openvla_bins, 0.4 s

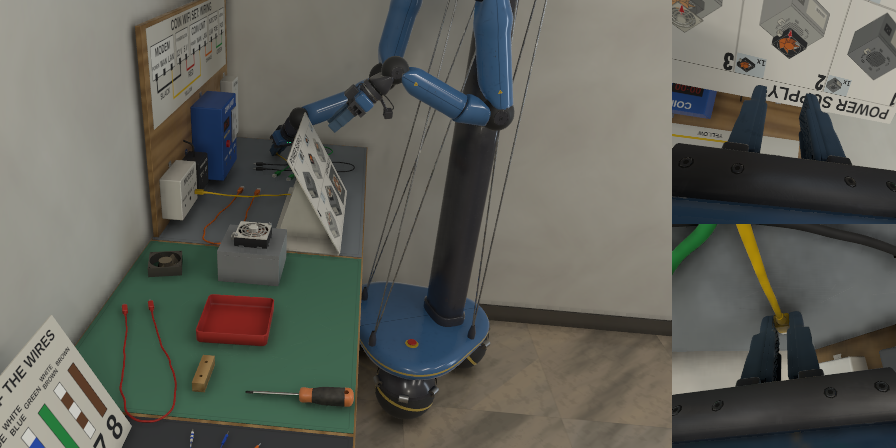R -226 -274 2199, -45 40 80, -79 23 -57, 13. L -6 -281 1652, -75 61 27, 5 46 -89, 34. Base. Camera 805, 6 -89 -46

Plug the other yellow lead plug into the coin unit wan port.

126 86 85 131 105 118 0 128 128 128 128 128 128 91 128 128 128
